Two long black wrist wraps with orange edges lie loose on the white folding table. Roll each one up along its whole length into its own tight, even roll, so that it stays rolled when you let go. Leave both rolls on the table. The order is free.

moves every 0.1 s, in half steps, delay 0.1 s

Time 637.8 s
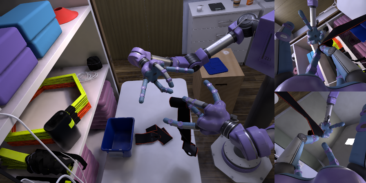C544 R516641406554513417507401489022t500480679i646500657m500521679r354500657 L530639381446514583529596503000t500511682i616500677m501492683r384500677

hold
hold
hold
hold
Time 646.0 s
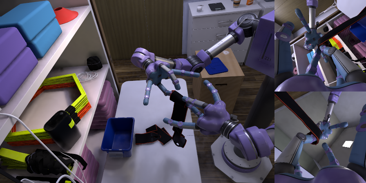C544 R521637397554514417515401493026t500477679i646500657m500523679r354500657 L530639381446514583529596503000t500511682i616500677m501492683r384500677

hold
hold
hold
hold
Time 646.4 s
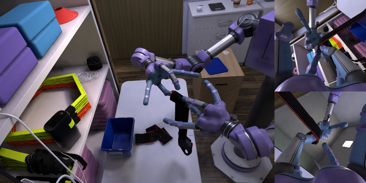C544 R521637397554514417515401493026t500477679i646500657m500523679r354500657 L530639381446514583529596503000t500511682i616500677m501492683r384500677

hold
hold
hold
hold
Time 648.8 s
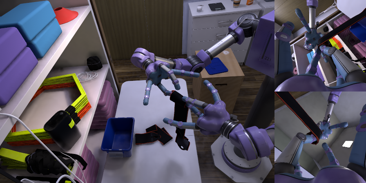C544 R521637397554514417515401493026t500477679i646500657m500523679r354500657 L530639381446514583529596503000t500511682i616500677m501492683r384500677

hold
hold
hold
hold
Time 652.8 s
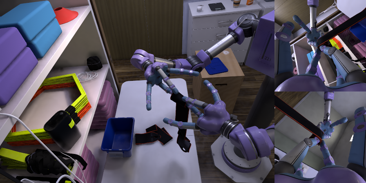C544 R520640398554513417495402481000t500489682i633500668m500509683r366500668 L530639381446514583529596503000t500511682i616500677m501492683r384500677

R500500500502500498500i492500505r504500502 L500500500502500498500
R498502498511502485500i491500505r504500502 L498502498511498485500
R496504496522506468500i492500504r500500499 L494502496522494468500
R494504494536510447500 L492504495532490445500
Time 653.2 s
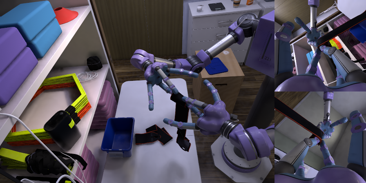C544 R520640398554513417491403478000t500489682i623500674m500509683r376500674 L530640381446514583533594506000t500511682i616500677m501492683r384500677

R492506495547512430500i495500502 L490506495540488427500
R490506495555514429500 L492508495542484420500
R492506495559514435500 L492510495538482421500
R494506494559516433500 L496512494540482423500
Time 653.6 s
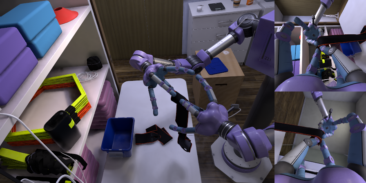C544 R518641397554514417453423457000t500489682i617500677m500509683r378500675 L528641380446517582566569529000t500511682i616500677m501492683r384500677

R494512496558520425500 L498514494546480420500
R496514500556522421500 L498516496552478420500
R498514502554522420500 L502516500554478420500
R500516502552522418500 L504518500556478421500
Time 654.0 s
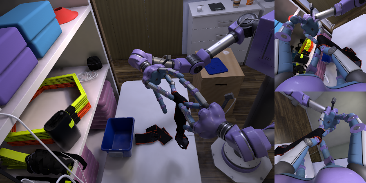C544 R517644396553522418418488444000t500489682i615500677m500509683r378500675 L527644379446523581584501555000t500511682i616500677m501492683r384500677

R502516504550522418500 L506518502560480423500
R504514506547520414500 L508516503562482425500
R506514506543518410500 L510514505564482425500
R509514507541516412500 L513512507560484423500
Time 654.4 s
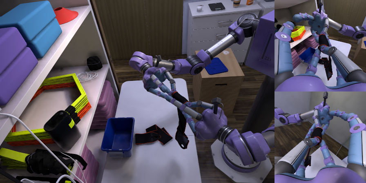C544 R517646397553520418425557465000t500489682i615500677m501509683r378500675 L528647379446518582556435551000t500511682i616500677m502492683r384500677

R511508507546514416500 L515508507556486423500
R511504507544512426500 L513504507549488430500
R508502505538510443500 L508504505538490443500
R504502506525506462500 L506500506525494462500
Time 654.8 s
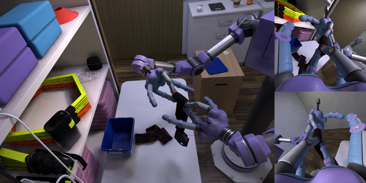C544 R519648398554513417472596497000t500489682i615500677m501509683r378500675 L531649381446514583505402520000t500511682i616500677m502492683r384500677

R500500502511502483500 L504498502513498483500
R500500500
R500500500500500500500
L500500500498500500500
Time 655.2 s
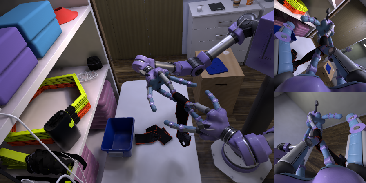C544 R520649398554513417489599509000t500489682i615500677m501509683r378500675 L532649381446514583487401508000t500511682i616500677m502492683r384500677

hold
hold
hold
hold
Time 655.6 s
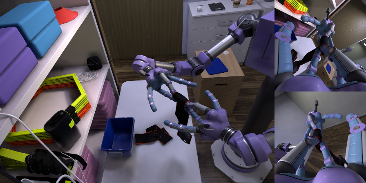C544 R520649398554514417489599509000t500489682i615500677m501509683r378500675 L532649381446514583487401509000t500511682i616500677m502492683r384500677

hold
hold
hold
hold
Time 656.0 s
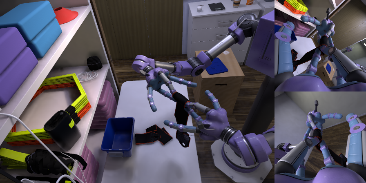C544 R520649398554514417489599509000t500489682i615500677m501509683r378500675 L532649381446514583487401509000t500511682i616500677m502492683r384500677

hold
hold
hold
hold
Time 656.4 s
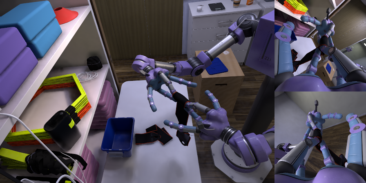C544 R520649398554514417489599509000t500489682i615500677m501509683r378500675 L532649381446514583487401509000t500511682i616500677m502492683r384500677

hold
hold
hold
hold
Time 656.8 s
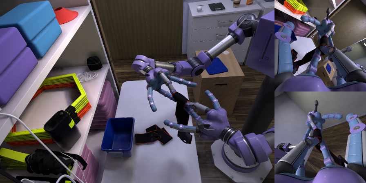C544 R520649398554514417489599509000t500489682i615500677m501509683r378500675 L532649381446514583487401509000t500511682i616500677m502492683r384500677

hold
hold
hold
hold
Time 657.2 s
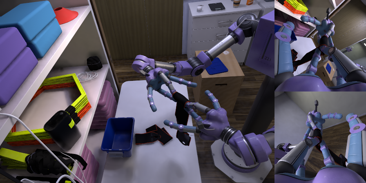C544 R520649398554514417489599509000t500489682i615500677m501509683r378500675 L532649381446514583487401509000t500511682i616500677m502492683r384500677

hold
hold
hold
hold
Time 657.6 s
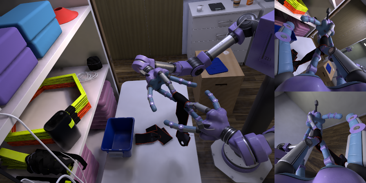C544 R520649398554514417489599509000t500489682i615500677m501509683r378500675 L532649381446514583487401509000t500511682i616500677m502492683r384500677

hold
hold
hold
hold
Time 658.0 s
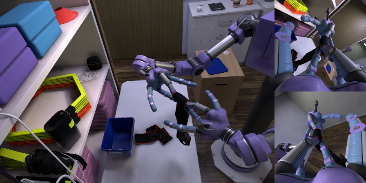C544 R520649398554514417489599509000t500489682i615500677m501509683r378500675 L532649381446514583487401509000t500511682i616500677m502492683r384500677

hold
hold
hold
hold
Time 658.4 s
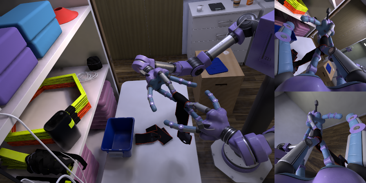C544 R520649398554514417489599509000t500489682i615500677m501509683r378500675 L532649381446514583487401509000t500511682i616500677m502492683r384500677

hold
hold
hold
hold
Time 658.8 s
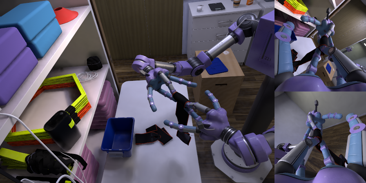C544 R520649398554514417489599509000t500489682i615500677m501509683r378500675 L532649381446514583487401509000t500511682i616500677m502492683r384500677

hold
hold
Rr494500497
R498502502t500510494i506500497m499487493
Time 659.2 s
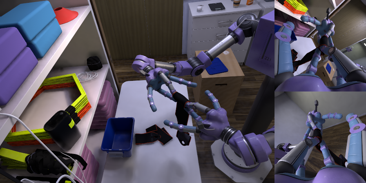C544 R520649398554514417489599509000t500489682i615500677m501509683r378500675 L532649381446514583487401509000t500511682i616500677m502492683r384500677

R498504502t500500496i519500490m499503499r490500493
R498504502498500502500t500491498i522500487m499512498r486500490
R496500500487498519500t500487500i520500487m499513498
R490498499475494538500t500488499i515500489m499518499r489500491
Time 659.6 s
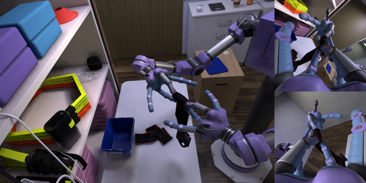C544 R520649399554513417488599508004t500487680i631500669m500511682r368500669 L532649382446514583487401509000t500511682i616500677m502492683r384500677

R488494495462490557500t500492498i510500492m500507498r492500493
R485490493455488572500m500501498r493500494
R485486491454484584500
R487484489455482594500t500500499
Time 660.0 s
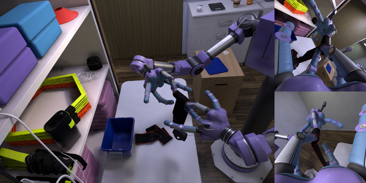C544 R517648398554514417451586483029t500475678i645500658m500523679r356500659 L532649381446514583487401509000t500511682i616500677m502492683r384500677

R491480489455482594500t500501500
R495480490453480588500t500502501
R498480494448480582500
R500482496448480580500t500502501
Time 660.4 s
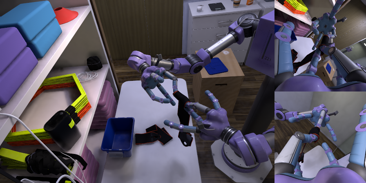C544 R515645396553522418416527453027t500476678i646500658m500522679r354500657 L532649381446514583487401509000t500511682i616500677m502492683r384500677

R504480500446480580500
R506482502444480577500t500502501
R508486503442480573500t500502500
R510488505441482571500
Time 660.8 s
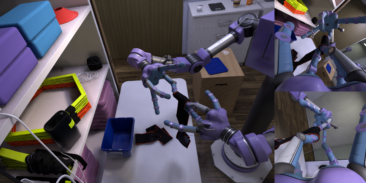C544 R516641395553520418429458444025t500477679i646500658m500522679r354500657 L532649381446514583487401509000t500511682i616500677m502492683r384500677

R513488507442486573500
R515492509442486577500
R515494511442484581500t500499500
R517496511444484583500
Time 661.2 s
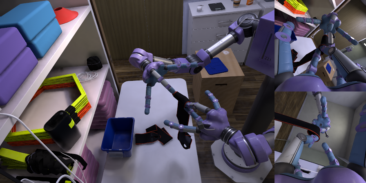C544 R518638397553514417473409467024t500479679i646500658m500522679r354500657 L532649381446514583487401509000t500511682i616500677m502492683r384500677

R517500511446486582500
R517504511446486582500t500501500
R515508511448486582500
R515510509450486584500
